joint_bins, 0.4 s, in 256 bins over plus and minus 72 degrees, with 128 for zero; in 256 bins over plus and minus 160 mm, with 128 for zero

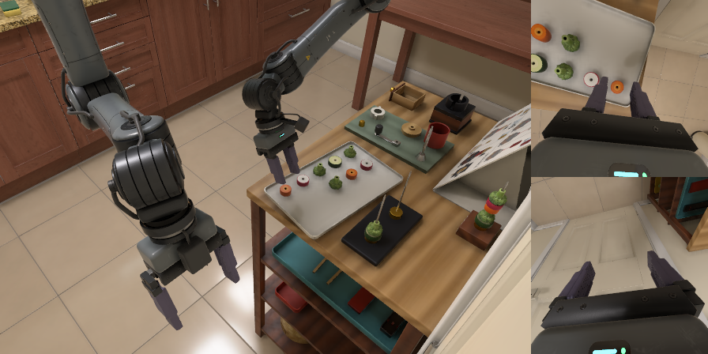R joints -4 -3 8 115 16 -91 -25, 456 -309 233, 34 0 -94, 0 100 0, 94. L joints 31 33 -108 108 14 -75 -88, 257 81 75, 42 1 -91, 2 -100 0, 41. Torso joints 770. Base. Camera 725 -443 760, -51 49 -71, 69 72 0

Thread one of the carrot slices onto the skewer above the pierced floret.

128 128 128 128 128 128 128 255 127 126 127 123 129 131 129 111 128 128 128 128
